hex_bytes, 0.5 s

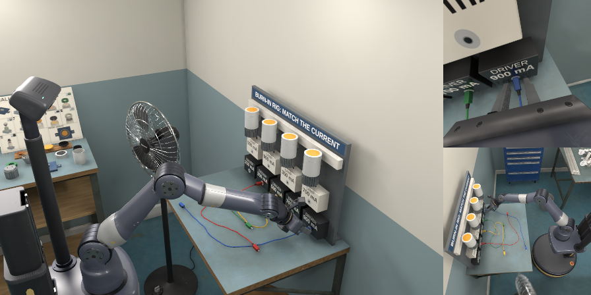R 297 971 1179, 66 69 31, 43 0 -90, 31. Base. Camera 1901, 0 47 88, 100 1 0

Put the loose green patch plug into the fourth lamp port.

7BD6EB5626317F19AAB86800800800
